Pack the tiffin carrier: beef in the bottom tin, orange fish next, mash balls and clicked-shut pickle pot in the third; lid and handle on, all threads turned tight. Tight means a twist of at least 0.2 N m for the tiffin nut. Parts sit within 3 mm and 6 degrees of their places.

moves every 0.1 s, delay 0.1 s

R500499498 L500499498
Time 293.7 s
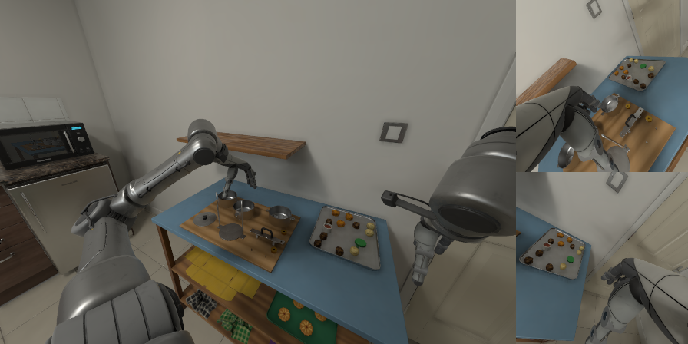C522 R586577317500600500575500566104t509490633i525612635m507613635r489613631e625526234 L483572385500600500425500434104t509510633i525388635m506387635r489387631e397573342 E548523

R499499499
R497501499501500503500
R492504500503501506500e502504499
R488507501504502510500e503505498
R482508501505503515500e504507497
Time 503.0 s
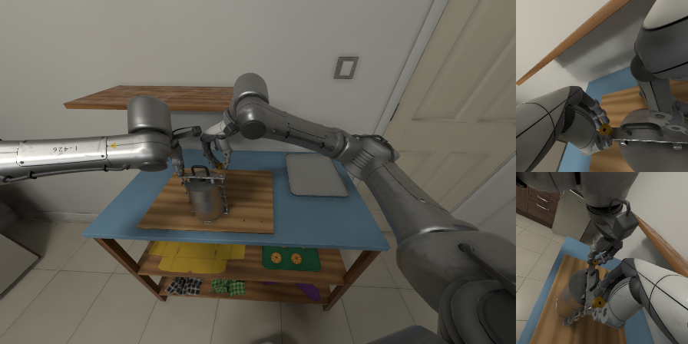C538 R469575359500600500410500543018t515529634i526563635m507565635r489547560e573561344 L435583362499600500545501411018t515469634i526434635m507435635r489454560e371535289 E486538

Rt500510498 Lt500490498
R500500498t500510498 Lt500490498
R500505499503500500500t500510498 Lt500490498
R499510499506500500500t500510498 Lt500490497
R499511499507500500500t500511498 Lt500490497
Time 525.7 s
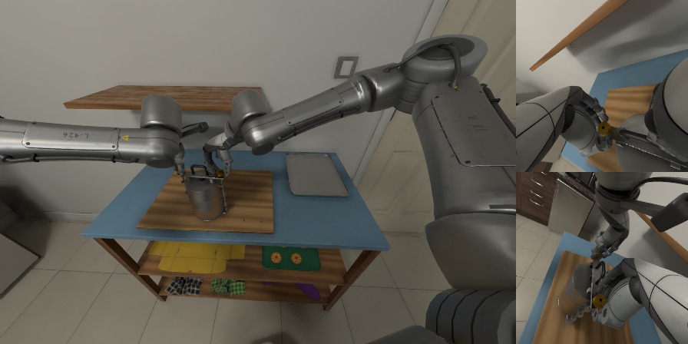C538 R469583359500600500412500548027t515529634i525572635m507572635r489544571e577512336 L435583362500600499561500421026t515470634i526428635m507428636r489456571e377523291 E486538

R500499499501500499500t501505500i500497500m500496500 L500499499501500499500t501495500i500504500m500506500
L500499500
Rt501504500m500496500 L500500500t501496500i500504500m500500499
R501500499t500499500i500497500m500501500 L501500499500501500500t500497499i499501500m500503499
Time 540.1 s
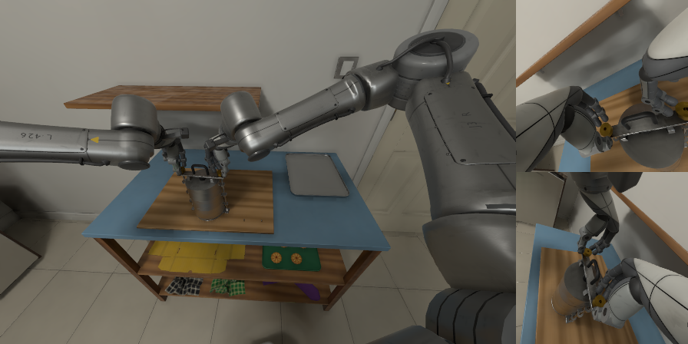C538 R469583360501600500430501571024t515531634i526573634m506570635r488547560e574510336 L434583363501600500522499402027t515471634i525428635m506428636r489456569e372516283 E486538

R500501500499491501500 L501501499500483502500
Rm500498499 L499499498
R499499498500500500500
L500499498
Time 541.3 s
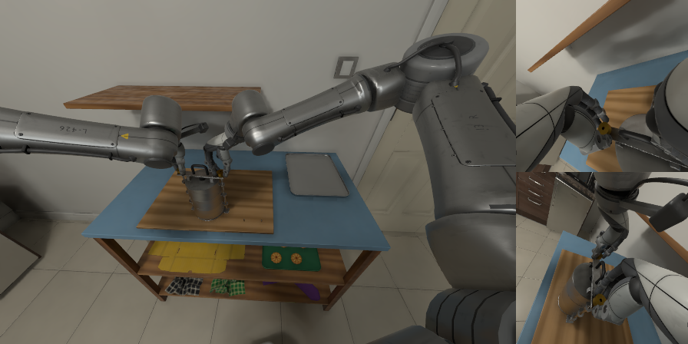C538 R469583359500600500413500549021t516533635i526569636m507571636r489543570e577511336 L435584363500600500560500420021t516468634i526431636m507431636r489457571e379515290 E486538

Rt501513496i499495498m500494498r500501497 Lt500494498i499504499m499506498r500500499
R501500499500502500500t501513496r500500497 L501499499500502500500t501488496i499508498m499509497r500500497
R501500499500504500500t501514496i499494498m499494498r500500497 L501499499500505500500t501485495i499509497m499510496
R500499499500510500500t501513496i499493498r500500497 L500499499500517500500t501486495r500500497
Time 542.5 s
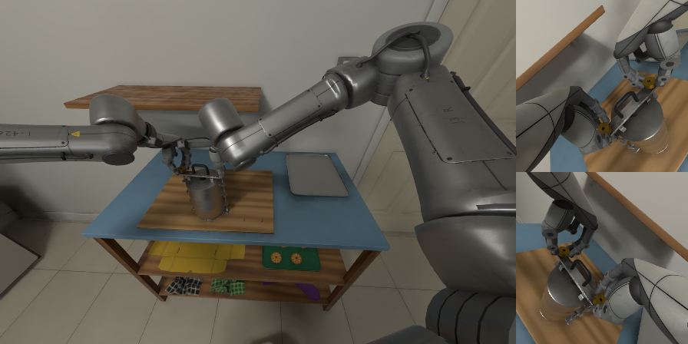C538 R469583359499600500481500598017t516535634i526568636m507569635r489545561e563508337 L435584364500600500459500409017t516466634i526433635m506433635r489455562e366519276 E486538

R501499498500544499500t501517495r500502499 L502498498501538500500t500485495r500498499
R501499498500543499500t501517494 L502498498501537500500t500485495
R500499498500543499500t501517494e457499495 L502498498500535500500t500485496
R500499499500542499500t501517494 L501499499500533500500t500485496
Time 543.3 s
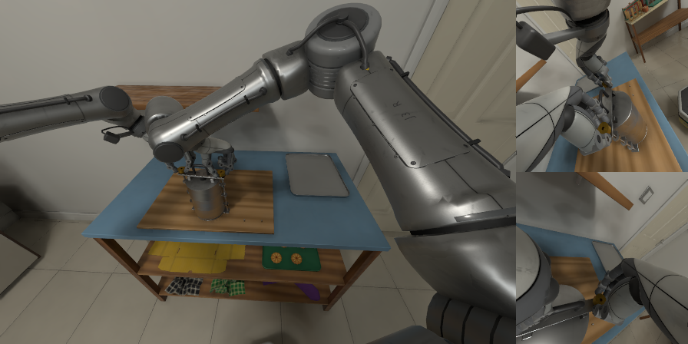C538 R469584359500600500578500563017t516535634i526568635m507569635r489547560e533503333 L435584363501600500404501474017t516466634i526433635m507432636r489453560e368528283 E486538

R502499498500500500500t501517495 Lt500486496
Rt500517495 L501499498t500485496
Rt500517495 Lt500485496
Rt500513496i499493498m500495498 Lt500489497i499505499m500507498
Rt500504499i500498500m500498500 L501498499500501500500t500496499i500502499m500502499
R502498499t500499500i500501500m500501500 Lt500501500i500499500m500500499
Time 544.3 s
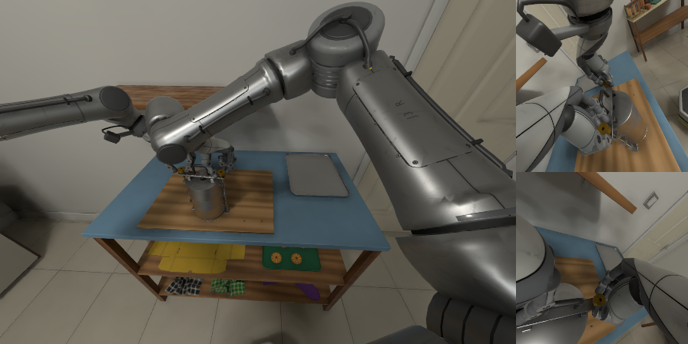C538 R469583359501600500569500573022t516533635i526571636m507571636r489547560e533503333 L435583363500600500405500468021t515468634i526431635m507429636r489453560e368527283 E486538

R503498497500451501500i500503499m500504499 L504496499500461500500t500503500e499467483
R503498498500453501500 L503497500501458500500t500502500e503468487
R502499501500455501500m500501500 L502498501501456500500m500499500r500501501
R501500502500455501500t500499500m500499501 L501499500501455499500r500502505e499502500
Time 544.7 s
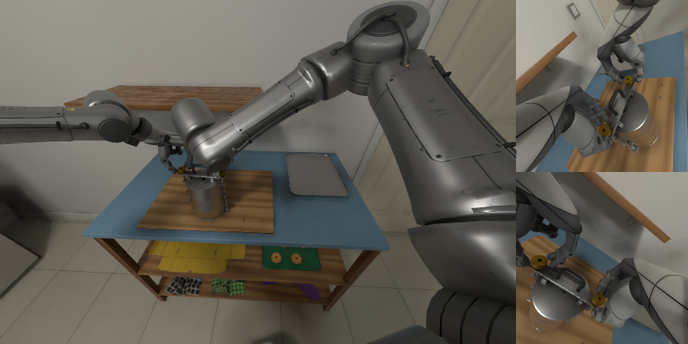C538 R469583359501600500517500599028t515530635i526574635m507574635r489547560e550503336 L435583364499600499431499428026t515471634i526429635m507428636r489453560e367515276 E486538

R501500502499454501500i500499500m500498500r500499501 L499499501501454499500r500501506e499516508
R501499502499452501500t500498500m500498500r500498505 L498500500501449500500r500501506
R501499501499450501500t500499500i500498501r500497507e539512498 L500501498500445500500r500501505
R502500500500454501500r500497507 L503501497500444501500r500502505
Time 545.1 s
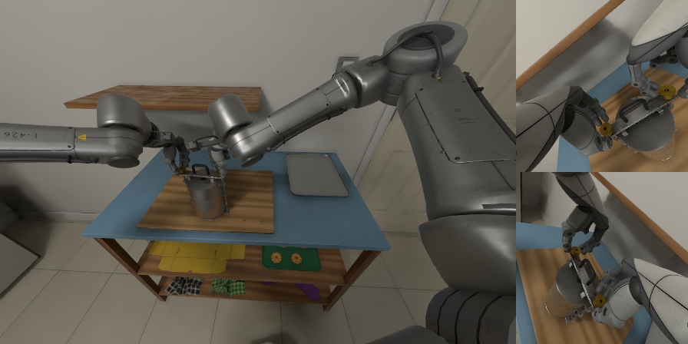C538 R469583359502600500445501583028t515529635i526573635m507573635r489545563e568508337 L435583364501600499501499400026t515471634i526428635m507427636r489455567e368517278 E486538

R502501500500461502500i500499500r500499506 L503502498500446501500e536492535
R502501500500476502500 L502501499500463502500
R501500500499490502500 L501500499500484502500i499500500
Rr500500501 L499499498500496501500
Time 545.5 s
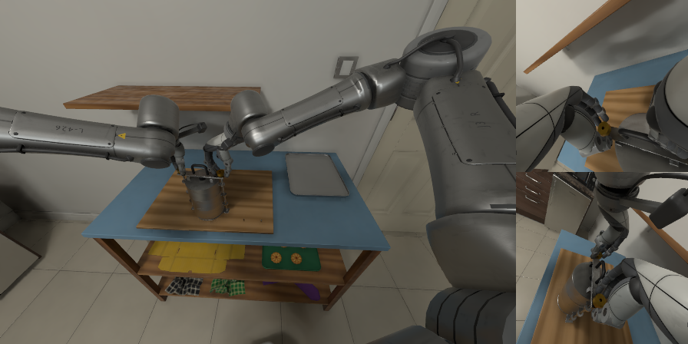C538 R469583359501600501414500550027t515529635i526572635m507572635r489543570e576509335 L435584363501600500557499418027t515471634i526428635m507427636r489457571e378514289 E486538

R498499499500500500500 L499499498
R499499499
hold
hold
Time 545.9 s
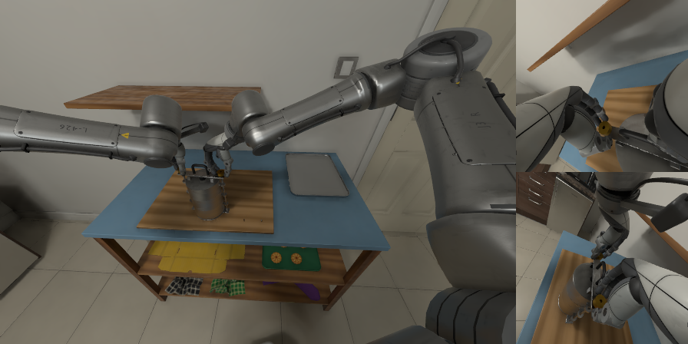C538 R469583360500600500413500549027t515529635i526572635m507572635r489543571e577510335 L435584363500600500560500420027t515471634i525428635m507427636r489457571e380514290 E486538

hold
Rt501504500i500498500m500497500 L501498499t500498500i500503500m500504499
Rt501506500i500496500m500495500 Lt501495500i500505500m500506499
R501500499t501506500i500495500m500495500 L501499500m500506499
Rt500501500i500495500m500495500 L501500500500501501500t501496500i500500499m499500500
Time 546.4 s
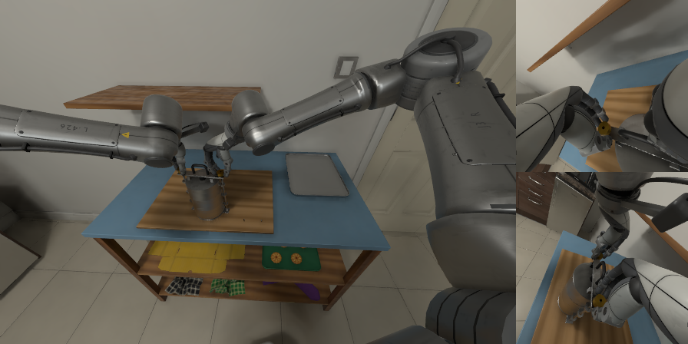C538 R469583360500600500413500549022t515532635i526570635m507570635r489543571e577510335 L435583364500600500560500420023t515469634i525430636m507429636r489457571e380514290 E486538

R501500499500501500500t500503499i500499500m500499499 Lt500499500i500502500m499501500
Rt501509497i499498499m500496498r500500499 L501499499500501500500t500494498i500504499m500504498r500500499
R501500499500502500500t502515496i499495498m500494497r500500497 L500499499500502500500t501488496i499508498m500508497r500500497
R500500499500504500500t502518495i499493498m500492497 L500499499500505500500t501485495i499509497m500509496
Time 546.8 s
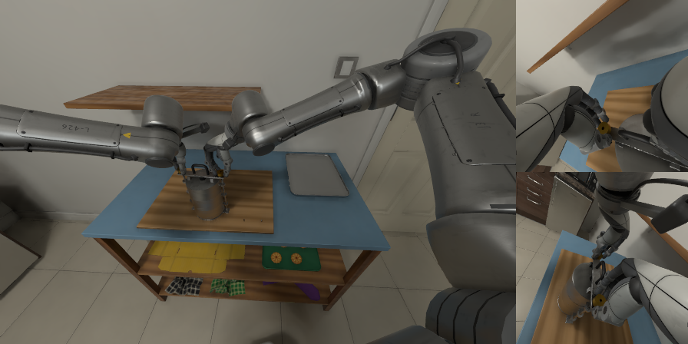C538 R469584360500600500413500549020t516533635i526568636m507569635r489543571e577510335 L435584364500600500559500419020t516467634i526431636m507430636r489457571e380514290 E486538

R500499499500510500500t501517495r500500497 L500499499500517500500t501488496i499507498m500507497r500500497
R500499499500517500500t501516495r500500497 L500498499500529500500t500491498i499505499m500505499r500500497
R499499499500525500500t501516495m499492497r500500497e487498503 L500498499500538499500t500491498r500500497e475508478
R500499499500531500500t501516495r500500497 L500497499500541499500t500491498r500500497
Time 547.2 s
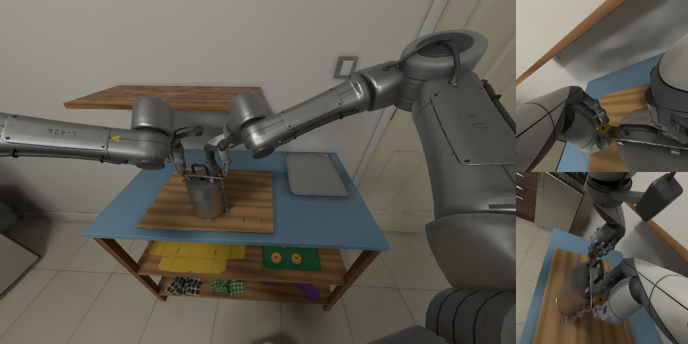C538 R469584360500600500421500561018t516534634i526568635m507568635r489544567e576510336 L435584364499600499540500408018t516466634i526432635m507431635r489457567e375515286 E486538

R500499498500536499500t501516495r500501497 L500497500501543499500t500488497m500506498r500499497
R500499499500540499500t501516495r500501497 L501498500501543499500t501487496i499507498m500507497r500499497e486503483
R500499498500542499500t501516495i498493498r500501497e459489500 L501498500500543499500t501485496m500507497r500499497
R501499498501543499500t501516495r500501498 L502497499500543500500t501485495r500499498
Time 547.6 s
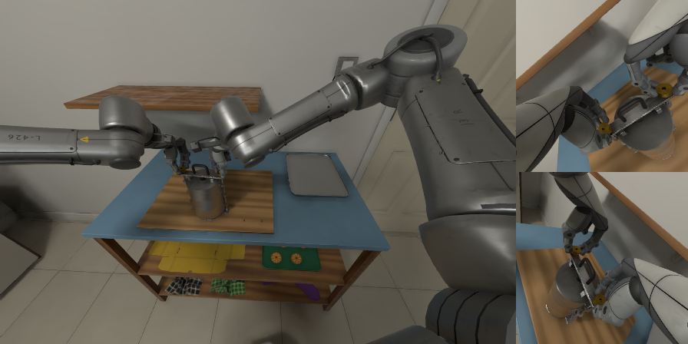C538 R469584360500600499459501591018t516534634i526568635m506568635r489544563e567508337 L435584364499600499480499402018t516466634i526432635m507432636r489456563e367517277 E486538

R501499498501543499500t501516495 L502498498501541500500t501485495
R500499498500544499500t501516495r500502499e453491496 L502498497501539500500t501485495r500498499
R500499498500543499500t501516495 L502498498500536500500t501486496
R500499498500543499500t501516495 L502499498500535500500t501486496
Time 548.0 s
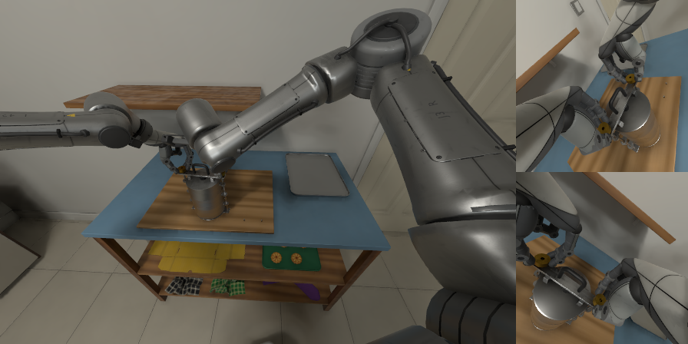C538 R469583359499600499520501598018t516534634i525568635m506568635r489546561e550504336 L435583364499600500429500429018t516466634i526432635m507432635r489455561e367517276 E486538

R500499499500542499500t501516495 L501499499500533500500t501486496
R501500500500539499500t501516495 L501499499499529500500t501485496
R501500499500525499500t501516495 L501499499499518500500t501485495
Rt501516495 Lt500485496
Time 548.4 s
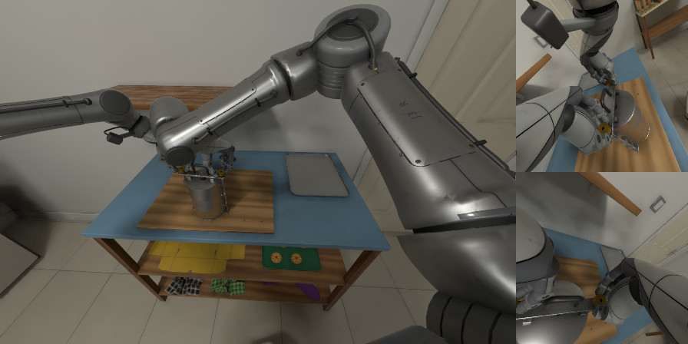C538 R469584360500600500571500570018t516534634i525568635m506568635r489547560e535504334 L435584364500600500405500468018t516466634i526433635m507432635r489454561e369526282 E486538

Rt500516495 Lt500488496i499506498m500506497
Rt500515495 Lt500490497i499505498m500505498
Rt500515495 Lt500490497
Rt500515495 L501499498t500490497i499504499
R501499499500501500500t500508498i500496499m500496499 L501499498500501500500t500495499i500502500m500502499
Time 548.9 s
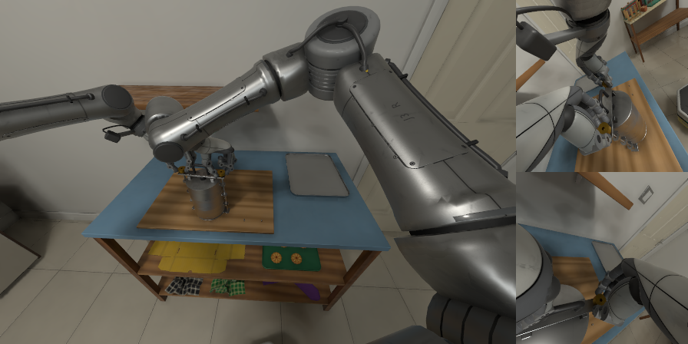C538 R469584360500600500577500564018t516534634i525568635m506568635r489547560e532504334 L435584364500600500403500474018t516467634i526433635m507432635r489454561e369527284 E486538

R501498499t500500501i500500501m500499500 L501498499t500500501i500501500m500501500
R501498498500498500500t500499500i500501500m500501500 L501498499500500500500t500501500i500500499m500500499
R501498498500493501500 L502497498500497500500i500499500m500499500
R501498497500480501500t500500499i500501499m500501499e515497502 L502497498500488501500t500501499
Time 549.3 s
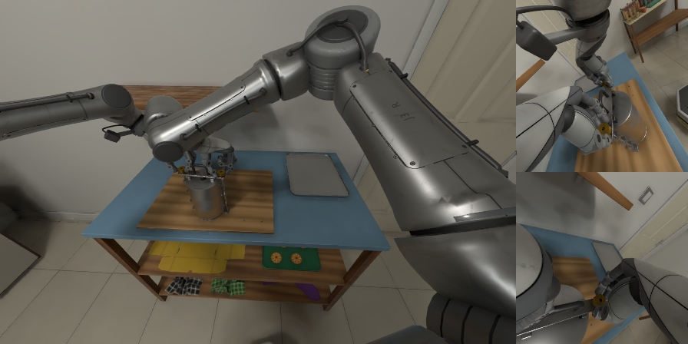C538 R469583359501600500576500565021t516533635i526570636m506570636r489547560e532504333 L435583364500600500403500474021t515468634i526431635m507430635r489454561e369527284 E486538

R502498497500462500500t500499500 L503497497500474501500i500499500m500499500
R503498497500452500500t500497500i499503500m500502500 L504497498501464501500t500502500i500498500m500498500e497470483
R503498498500452501500m500502500 L504497499501459500500e502463484
R503498500499455501500 L503497501501458500500
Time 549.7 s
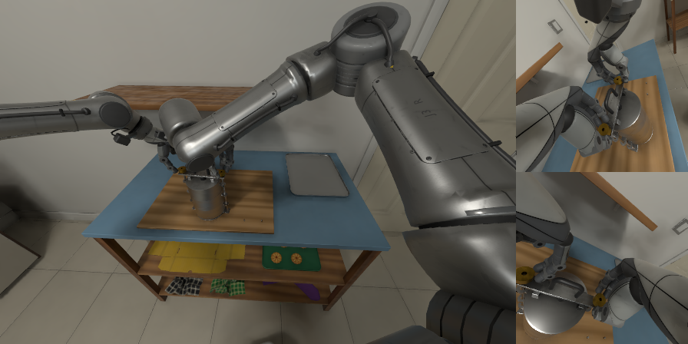C538 R469583359501600500540500592024t515532634i525572636m506572635r489547560e543503335 L436583364499600499416499445023t515469634i526430635m507429635r489454561e368520279 E486538

R502499501499456501500e545510505 L501498501500457499500r500501503e502489495
R501500502500456501500i500499500m500499500 L499499501501456499500i500499500r500501505e498511503
R501499502500455501500t500499500i501499500r500499503 L498500500501453500500r500501506
R501499501499452501500i501499500r500498506e542514500 L499501498501448500500r500501506
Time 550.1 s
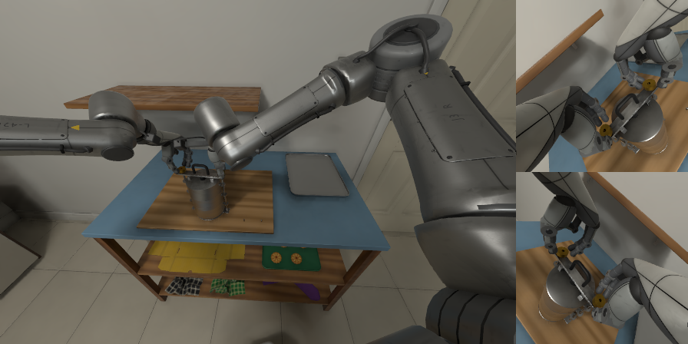C538 R469583360501600500470500595027t515530634i525573636m506573635r489547560e561506337 L435582364500600499471499404026t515470634i526429635m507428635r489455564e368514276 E486538

R501499501499451502500r500497507 L501500497501444501500r500501505
R502500500500457502500r500498507 L503502498500445501500r500502504
R502502500500467502500r500499505 L503503499500452501500r500501502
R501501500500482502500m501500500e506499498 L501502499500471501500
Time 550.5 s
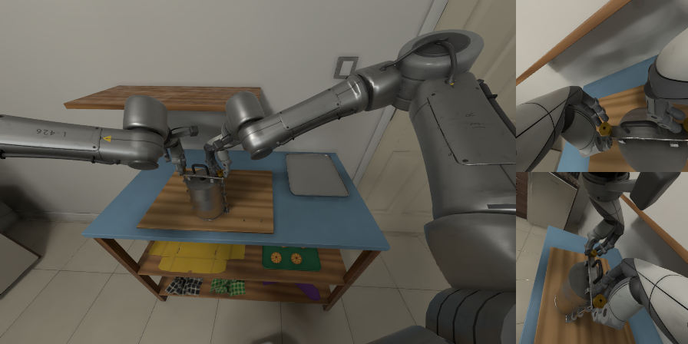C538 R469583360501600500422501563027t515529634i526572636m506572635r489544568e575510336 L435583364501600500537500407026t515470634i526428635m507428635r489456570e375514285 E486538

R500500499499494501500
R499498498r500500501
hold
hold
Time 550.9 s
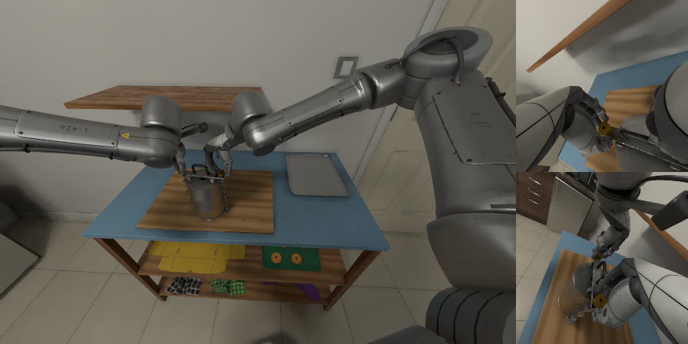C538 R469584360500600500413500549027t515529634i526572636m507572635r489544571e577509335 L435584364500600500560500420026t515470634i526428635m507428635r489457571e380514290 E486538

hold
hold
Ri500499500m500499500 L501499499i500501500m500501500
Rt501504500i500495500m500496500 Lt501496500i500504500m500505500
Ri500494500m500495500 Li500505500
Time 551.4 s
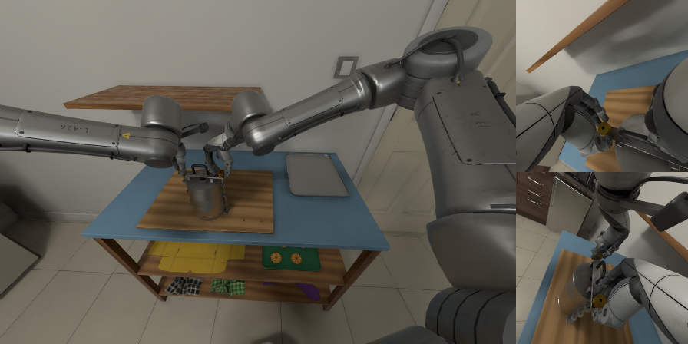C538 R469584360500600500413500549027t515529634i526572636m507572635r489544571e577509335 L435584364500600500559500420026t515470634i526428635m507428635r489457571e380514290 E486538

Rt501504500i500494500m500495500 L501500500t501496500i499505500m500501500
R501500499501501500500t500502499i500498499m500499499 Lt500499500i499500500
Rt501508498i499496498m499497498r500500498 L501500499500501501500t500495499i499503499m499505498
R501500499500502500500t501514496i499494498m499494497r500500497 L500499498500502501500t501490497i499505498m499508497r500500497
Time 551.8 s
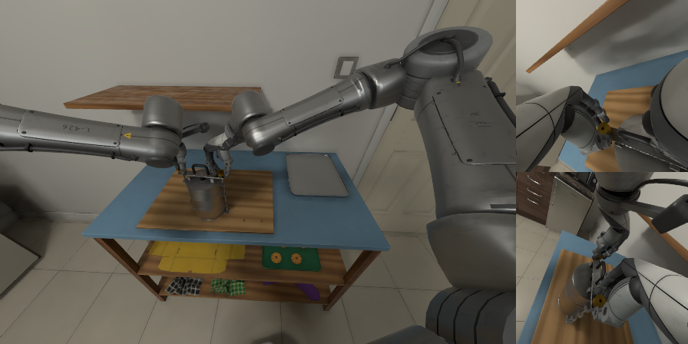C538 R469584360500600500413500550021t515531634i526568636m507569636r489544571e577509335 L436584364500600500559500419021t516468634i526431636m507429636r489457571e381514290 E486538

R501499499500504500500t501515496i499492498m499492497r500500497 L500499498500505500500t501490497i499506498
R500498499500510500500t501514496r500500497 L500498499500517500500t500490497r500500497e489501490
R500498499500516500500t501514496i498491497r500500497 L499498499500530500500t500489497i499506498m500508497r500500497
R500498499500524500500t501514496r500500497 L499497499500538500500t500487496i499506498r500500497
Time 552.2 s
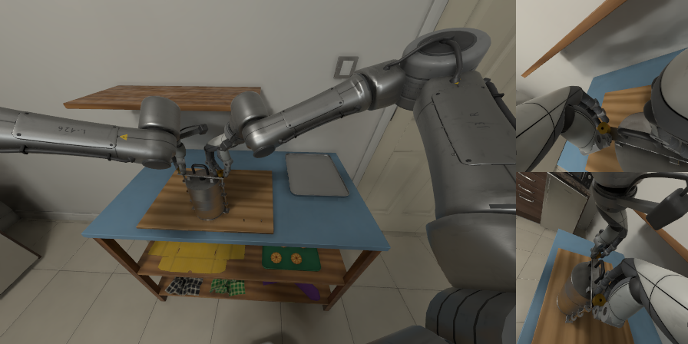C538 R469584360500600500416500554018t516533634i526568636m506567635r489544568e576510335 L435584364500600500554500416019t516466634i525432635m506431635r489457568e378514288 E486538

R500499499500531499500t501514496r500500497 L499497499500541499500t501485496i499507498m500509497r500500497
R500499498500537499500t501514496m500495498r500501497 L500497500500543499500t500485495m500508497r500499497e480507480
R500499498501540500500t501515496r500501497 L500497501500544499500t500485495r500499497
R500499498501541500500t501514495r500501497e461490501 L501497500501544499500t500485495r500499497
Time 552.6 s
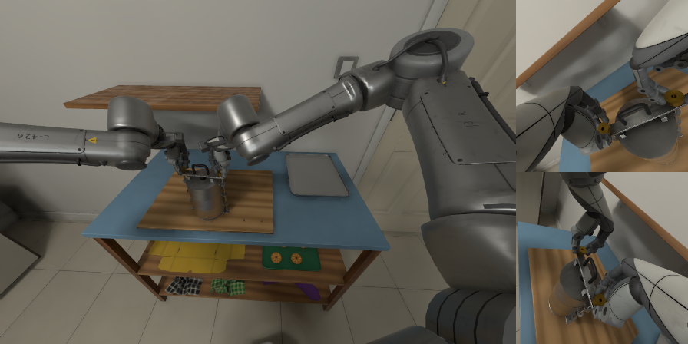C538 R469584360500600499447501585018t516533634i526567635m506567635r489544564e570509337 L436584364499600499496499400018t516467634i525433635m507432635r489456564e369516280 E486538

R501499498500542499500t501515496r500501498 L502497499501543499500t500485495r500499498
R500499498500543499500t500514496 L502497499501541499500t500485496i499506499
R500499498500543499500t500514496r500502499 L502497498500539500500t500485496r500499499
R500499498500542499500t500514496e455494495 L502498498500537500500t500485495r499499499
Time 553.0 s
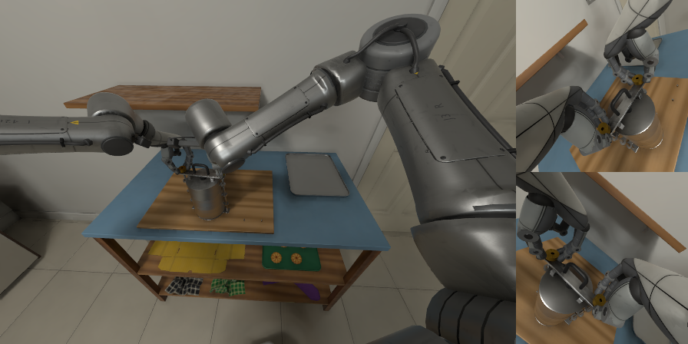C538 R469584360500600500496500600018t516533634i526567635m506567635r489545561e555506337 L436584364499600499445499416018t516466634i525433635m507431635r489455561e367517276 E486538

R500499498500542499500t500514496 L501498498500535499500t500485495
R500499499500542499500t500514496 L500498499500533499500t500485495
R500499499500539499500t500514496 L500499499500529500500t499485496
R501499499500525500500t500514496 L501499499500518500500t499485496
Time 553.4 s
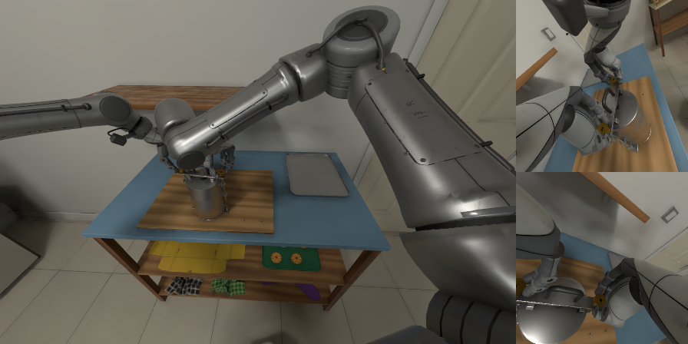C538 R469584359500600500554500584018t516533634i526567635m506567635r489547560e538504335 L435584364500600500411500454018t516466634i525434635m507431635r488454560e368524281 E486538

R501499499500510500500t500514496 Lt499485496
Rt500514496 L502499499500501501500t499488496i500504498m500507497
Rt500514496 Lt498490497i500503499m500506498e504498504
Rt499514496 Lt498490497
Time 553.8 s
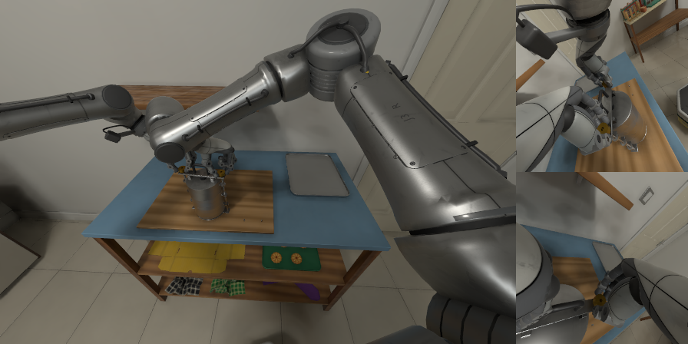C538 R469584360500600500576499565018t516533634i526567635m506568635r489547560e533505334 L435584364500600500403500474018t516467634i526434635m507431635r488454560e369527284 E486538

Rt499514496 Lt498490497
Rt499510497i499494498m500495498 Lt499492498i499502499m500504499
Rt500504499i500498499m500498499 L501498499500501500500t500497500i500501500m500502500
R501498499t500499500i500501500m500501500 Lt500501500i500499500m500500499
R501497498500496500500 L501497499500498500500m500500499
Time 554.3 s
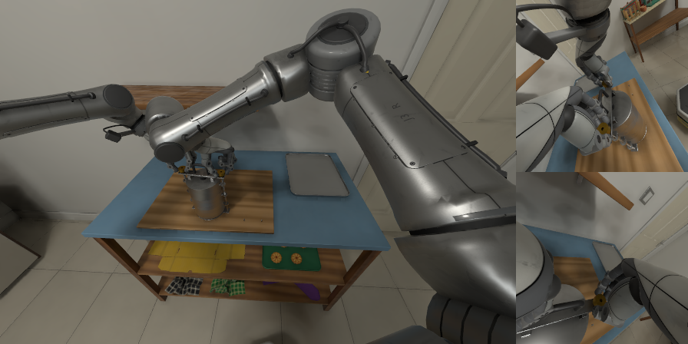C538 R469584360500600500576500565018t516533634i526567635m506568635r489547560e533505334 L435584364500600500403500475019t516467634i526433635m507431636r488454560e370526284 E486538

R501497498500488500500t500499500i500501500m500501500 L502497498500493501500t500501500i500499500m500499500
R502498497500471500500t500499500m500501500e522497503 L503497498500481501500i500499500m500499500
R502498497500455500500t500498500i500501500m500502500 L504497498500469501500t500502500i500498500m500498500
R503498497500451501500i499501500 L504496498501461500500e499467483
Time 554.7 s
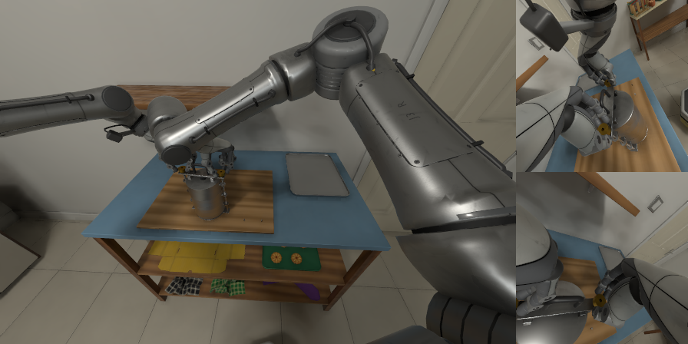C538 R469583359501600500562500578022t515532634i526570635m506570635r489547560e537504334 L436583364499600499407499463022t515469634i526432635m507429636r488454560e369524282 E486538

R503499499500455501500i499501500 L504497499501458500500e505464487
R503500500500457501500 L502498500501457500500i500498500r500502504e506474492
R502500501500456500500 L500499501501456500500r501501506e500500500
R501499501499456500500m500499500 L498499502501455499500r501501506e498515507
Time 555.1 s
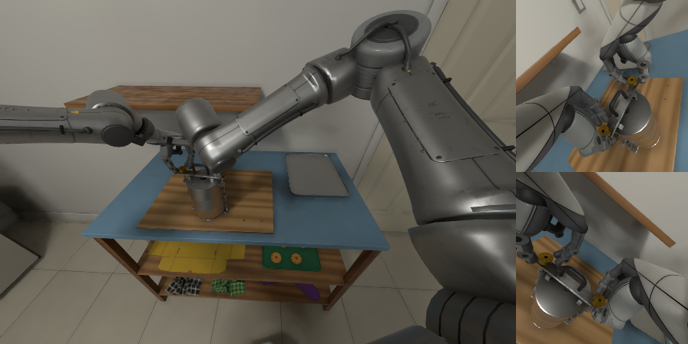C538 R469583359501600500508500600025t515530634i526572636m506572635r489547560e554505337 L436583364499600499436498423025t515471634i526430635m507428636r488454560e369511276 E486538

R501499502499453501500 L498500500501451500500r500501506
R501500501499450501500r500498505e541512498 L500500498501446500500r500501505
R502500500500453502500t500499500i500501500m500501500r500497507 L503500497501444501500r500501504
R503501499500461502500 L503502498501445501500e537492535
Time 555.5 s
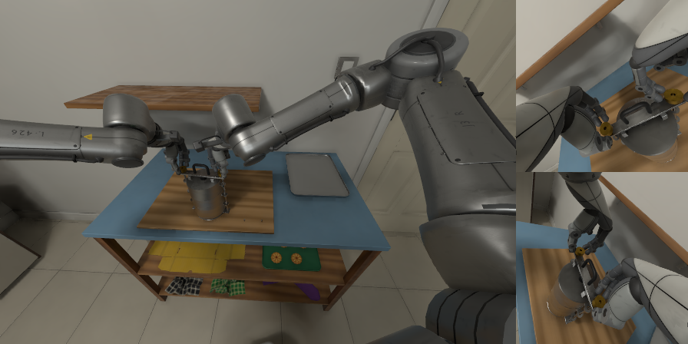C538 R469583360502600500446501584025t515530634i525571635m506571635r489547560e572510337 L435583365500600499498499400026t515471634i526428635m507428636r489456568e371514281 E486538

R502502500500475502500r500499503 L502503498500461502500
R500501500499489501500m501500500r500500503 L501501499500482502500
Rr500500503 L499500498
Rr500500503
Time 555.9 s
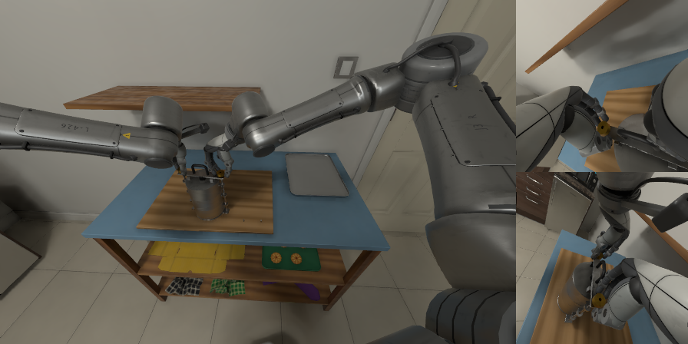C538 R469584360500600500413500549027t515529634i525572636m506572635r489544568e577511336 L435584364500600500559500420027t515471634i526428635m507427636r489457571e381512290 E486538

hold
Li499500500
hold
hold
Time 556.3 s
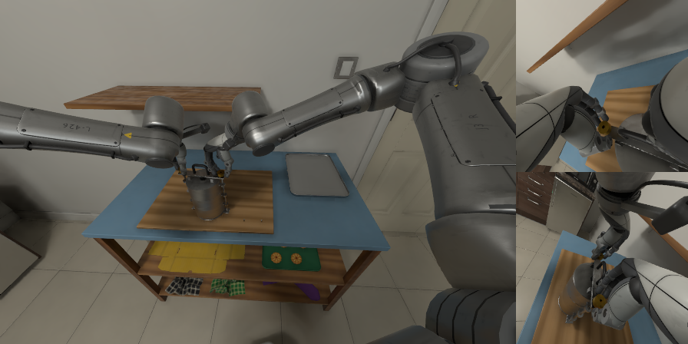C538 R469584360500600500413500549026t515529634i525572635m507572635r489544571e577511336 L435584364499600500560500420027t515471634i526428636m507427636r489457571e381512290 E486538

R501499499t500501500i500497500m500498500r500500501 L500498500t500498500i500503500m500503500
Rt501504500i500495500m500495500 Lt501495500i500505500m500506500
Ri500495500 L500498500500500499500i500506500
Ri500499500m500495500 L501499500t501496500i500501499m500501499
